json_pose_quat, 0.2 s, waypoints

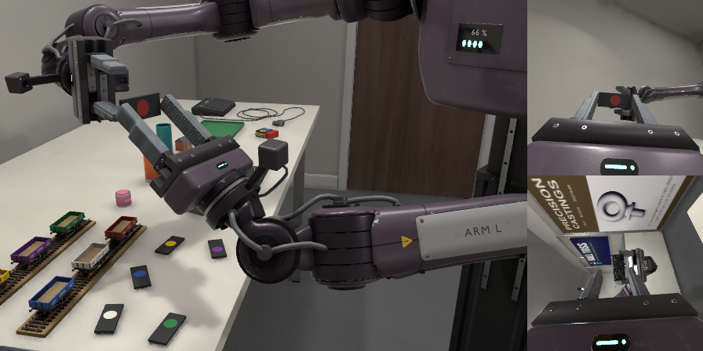R 565 -296 326, 18 98 -2, 4 -3 -100, 46. L 564 -226 314, 18 -77 62, -97 -26 -4, 61. Camera 864 256 446, -66 -66 -35, -71 71 0
{"right": {"position": [0.565, -0.296, 0.326], "rotation": [0.696, -0.712, 0.048, -0.080], "gripper": 0.046}, "left": {"position": [0.564, -0.226, 0.314], "rotation": [0.540, 0.335, -0.281, 0.719], "gripper": 0.061}}

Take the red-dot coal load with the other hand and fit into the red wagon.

{"right": {"position": [0.562, -0.282, 0.326], "rotation": [0.699, -0.709, 0.047, -0.079]}, "left": {"position": [0.566, -0.225, 0.322], "rotation": [0.550, 0.317, -0.268, 0.725], "gripper": 0.052}}
